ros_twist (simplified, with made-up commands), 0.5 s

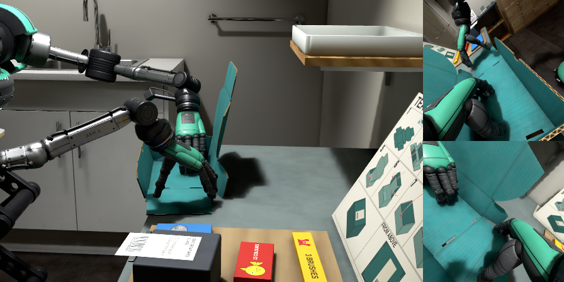R 573 -189 827, -7 13 -99, 96 29 -3, 96, tips 15 -11 123, 21 104 125, 4 105 125, -13 106 122, -27 100 104. L 566 39 817, 1 0 -100, -7 100 0, 69, tips 15 -5 124, 21 -89 125, 4 -88 125, -13 -90 121, -27 -91 109. Base. Camera 620 -1309 1245, 1 97 -26, 100 -1 1

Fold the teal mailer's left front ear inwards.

right_twist: {linear: {x: 0.046, y: -0.005, z: -0.022}, angular: {x: -0.01, y: -0.02, z: 0.29}}
right_gripper: {position: 0.096}
right_thumb: {thumb_x: 0.000, thumb_y: 0.000, thumb_z: 0.000}
right_index: {index_x: 0.000, index_y: 0.000, index_z: 0.000}
right_middle: {middle_x: 0.000, middle_y: 0.000, middle_z: 0.000}
right_ring: {ring_x: 0.000, ring_y: 0.000, ring_z: 0.000}
right_little: {little_x: 0.000, little_y: 0.000, little_z: 0.000}
left_twist: {linear: {x: 0.000, y: 0.000, z: 0.000}, angular: {x: 0.00, y: 0.00, z: 0.00}}
left_gripper: {position: 0.077}
left_thumb: {thumb_x: 0.000, thumb_y: 0.002, thumb_z: 0.002}
left_index: {index_x: 0.000, index_y: 0.000, index_z: 0.000}
left_middle: {middle_x: -0.002, middle_y: -0.002, middle_z: 0.000}
left_ring: {ring_x: 0.000, ring_y: 0.000, ring_z: 0.000}
left_little: {little_x: 0.000, little_y: 0.000, little_z: 0.000}
cmd_vel: {linear: {x: 0.000, y: 0.000}, angular: {z: 0.000}}
